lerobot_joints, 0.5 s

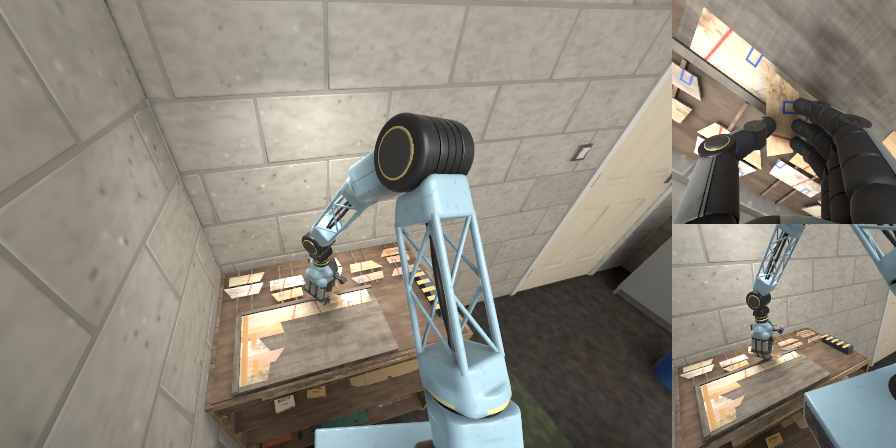R joints -5 38 21 113 -31 33 -89, 635 208 87, 5 -4 -100, -72 69 -7, 20, tips 0 -23 176, 30 20 178, 0 20 178, -30 20 178. Torso joints 571. Base. Camera 26 198 885, 79 -4 -61, -5 -100 0
{"j1.pos": -4.9, "j2.pos": 38.1, "j3.pos": 20.8, "j4.pos": 113.0, "j5.pos": -30.8, "j6.pos": 32.6, "j7.pos": -88.7, "grip.pos": 13, "thumb_x.pos": 0.0, "thumb_y.pos": -23.2, "thumb_z.pos": 175.8, "index_x.pos": 30.3, "index_y.pos": 20.1, "index_z.pos": 178.4, "middle_x.pos": 0.0, "middle_y.pos": 20.2, "middle_z.pos": 178.0, "ring_x.pos": -30.3, "ring_y.pos": 20.1, "ring_z.pos": 178.3, "t1.pos": 570.8, "forward.pos": 0.0, "left.pos": 0.0, "turn_left.pos": 0.0}

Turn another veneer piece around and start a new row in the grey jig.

{"j1.pos": -7.4, "j2.pos": 37.7, "j3.pos": 28.0, "j4.pos": 123.9, "j5.pos": -49.1, "j6.pos": 24.9, "j7.pos": -112.4, "grip.pos": 3, "thumb_x.pos": 0.0, "thumb_y.pos": -18.6, "thumb_z.pos": 174.2, "index_x.pos": 30.3, "index_y.pos": 17.7, "index_z.pos": 178.1, "middle_x.pos": 0.0, "middle_y.pos": 18.0, "middle_z.pos": 178.0, "ring_x.pos": -30.3, "ring_y.pos": 18.4, "ring_z.pos": 178.0, "t1.pos": 570.8, "forward.pos": 0.0, "left.pos": 0.0, "turn_left.pos": 0.0}
